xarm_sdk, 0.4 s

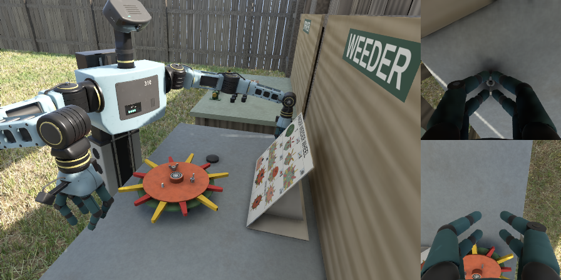R 434 -407 199, 2 -1 -100, -92 -39 -1, 30, tips 19 -23 131, 19 23 131, -19 23 131, -19 -23 131. L 494 590 25, -1 0 -100, 4 -100 0, 1, tips 18 8 132, 19 -9 132, -19 -10 131, -19 9 131. Base. Camera 898 -578 619, -53 71 -46, 79 61 3
right.set_servo_cartesian([433.5, -406.9, 198.6, -179.3, -1.1, -67.3])
right.set_gripper_position(226)
right.move_thumb(18.6, -22.8, 131.1)
right.move_index(18.6, 23.1, 130.9)
right.move_middle(-18.6, 22.8, 131.0)
right.move_ring(-18.6, -22.8, 131.0)
left.set_servo_cartesian([493.8, 589.7, 25.1, 180.0, 0.3, 2.1])
left.set_gripper_position(8)
left.move_thumb(18.4, 8.0, 131.5)
left.move_index(18.6, -9.3, 131.7)
left.move_middle(-18.6, -9.6, 130.9)
left.move_ring(-18.6, 9.4, 130.9)
base.move(0.0, 0.0, 0.0)

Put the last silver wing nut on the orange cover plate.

right.set_servo_cartesian([433.7, -406.9, 198.5, -179.3, -1.1, -67.3])
right.set_gripper_position(224)
right.move_thumb(18.6, -22.9, 131.1)
right.move_index(18.6, 22.6, 130.8)
right.move_middle(-18.6, 22.1, 130.6)
right.move_ring(-18.6, -22.6, 130.8)
left.set_servo_cartesian([491.9, 575.8, 54.4, 180.0, 0.3, 2.1])
left.set_gripper_position(0)
left.move_thumb(18.5, -5.6, 124.4)
left.move_index(18.6, 10.4, 121.0)
left.move_middle(-18.6, 8.5, 121.5)
left.move_ring(-18.6, -8.6, 121.5)
base.move(0.0, -0.2, 0.0)
